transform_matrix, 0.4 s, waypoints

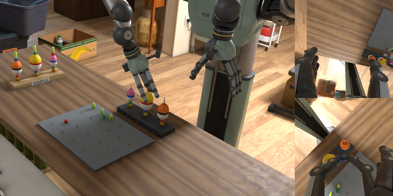R 431 -103 193, -29 40 -87, 81 59 0, 11, tips 0 -17 146, 23 90 138, 0 12 147, -23 91 138. L 527 189 346, 0 0 -100, 0 -100 0, 126, tips 0 76 145, 23 -74 147, 0 -74 147, -23 -74 147. Base. Camera 1560 603 844, -75 -47 -46, -57 82 8
right matrix: -0.514 0.807 -0.292 0.431 0.702 0.591 0.397 -0.103 0.493 -0.001 -0.870 0.193; gripper: 0.011; thumb: 0.000 -0.017 0.146; index: 0.023 0.090 0.138; middle: 0.000 0.012 0.147; ring: -0.023 0.091 0.138
left matrix: 1.000 0.000 -0.002 0.527 0.000 -1.000 0.001 0.189 -0.002 -0.001 -1.000 0.346; gripper: 0.126; thumb: 0.000 0.076 0.145; index: 0.023 -0.074 0.147; middle: 0.000 -0.074 0.147; ring: -0.023 -0.074 0.147
base: 0.000 0.000 0.000

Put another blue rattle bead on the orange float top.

right matrix: -0.510 0.808 -0.295 0.414 0.698 0.589 0.407 -0.069 0.503 0.002 -0.864 0.192; gripper: 0.000; thumb: 0.000 -0.012 0.144; index: 0.023 0.090 0.139; middle: 0.000 0.006 0.144
left matrix: 1.000 0.000 -0.003 0.527 0.000 -1.000 0.001 0.190 -0.003 -0.001 -1.000 0.346
